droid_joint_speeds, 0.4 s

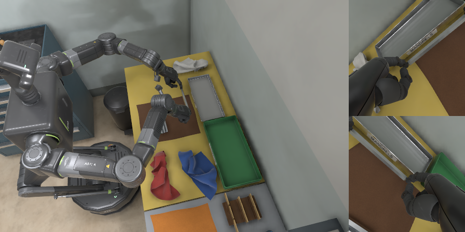R joints 94 25 -88 86 -115 75 -122, 584 -65 66, -17 -2 -99, 98 11 -17, 0, tips 33 78 95, 31 112 120, 5 40 64, -10 37 59, -22 37 55. L joints 83 35 -71 91 58 -82 49, 585 150 67, -17 1 -99, -98 6 17, 0, tips 32 -78 95, 31 -110 121, 5 -40 64, -10 -38 58, -22 -38 55. Torso joints 215. Base. Camera 488 -621 1037, 7 51 -86, 97 -23 -6

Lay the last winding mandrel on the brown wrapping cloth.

[-0.01, 0.30, -0.01, 0.58, -0.06, 0.11, 0.26, 1.00, 0.000, 0.000, 0.000, -0.004, -0.007, 0.002, 0.000, 0.000, 0.000, 0.000, 0.000, 0.000, 0.000, 0.000, 0.000, -0.07, 0.07, 0.01, 0.49, -0.07, -0.20, 0.36, 1.00, 0.000, 0.000, 0.000, -0.005, -0.001, 0.001, 0.000, 0.000, 0.000, 0.000, 0.000, 0.000, 0.000, 0.000, 0.000, 0.000, 0.000, 0.000, 0.000]
